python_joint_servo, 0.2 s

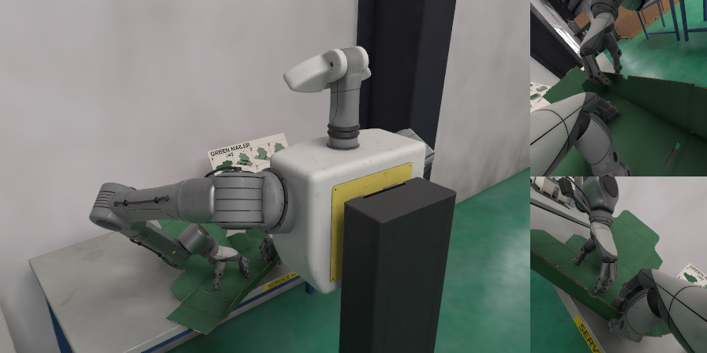R joints 36 50 -89 119 -17 -54 86, 485 -87 859, 20 11 -97, 86 46 23, 19, tips 16 34 133, 24 68 134, 6 72 135, -11 69 131. L joints 68 41 -114 86 -39 11 103, 523 50 816, 1 -1 -100, -11 99 -1, 99, tips 9 6 133, 25 -107 136, 4 -111 134, -11 -109 131. Torso joints 835. Base. Camera -629 612 1726, 79 -48 -39, -53 -84 -3
right.servo_j([0.620, 0.865, -1.546, 2.079, -0.301, -0.947, 1.497])
right.gripper.move(0.019)
right.move_thumb(0.016, 0.034, 0.133)
right.move_index(0.024, 0.068, 0.134)
right.move_middle(0.006, 0.072, 0.135)
right.move_ring(-0.011, 0.069, 0.131)
left.servo_j([1.192, 0.712, -1.988, 1.497, -0.678, 0.184, 1.791])
left.gripper.move(0.099)
left.move_thumb(0.009, 0.006, 0.133)
left.move_index(0.025, -0.107, 0.136)
left.move_middle(0.004, -0.111, 0.134)
left.move_ring(-0.011, -0.109, 0.131)
torso.move(0.835)
base.move(0.000, 0.000, 0.000)

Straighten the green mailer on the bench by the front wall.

right.servo_j([0.622, 0.865, -1.545, 2.079, -0.299, -0.946, 1.497])
right.gripper.move(0.014)
right.move_thumb(0.016, 0.040, 0.132)
right.move_index(0.024, 0.066, 0.134)
right.move_middle(0.006, 0.069, 0.135)
left.servo_j([1.182, 0.703, -1.990, 1.481, -0.677, 0.197, 1.784])
left.gripper.move(0.097)
left.move_thumb(0.009, 0.004, 0.134)
left.move_middle(0.007, -0.108, 0.136)
left.move_ring(-0.011, -0.110, 0.131)
